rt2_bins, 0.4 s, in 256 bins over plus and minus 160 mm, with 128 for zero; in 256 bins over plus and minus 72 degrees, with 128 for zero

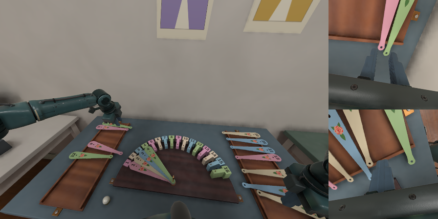R 283 -356 103, 0 -1 -100, -97 25 0, 0. L 581 335 107, 32 0 -95, 95 -1 32, 23. Base. Camera 117 10 531, 82 10 -56, 11 -99 0

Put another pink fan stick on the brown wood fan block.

0 128 128 128 128 128 128 255 128 128 128 128 128 128 203 164 127 128
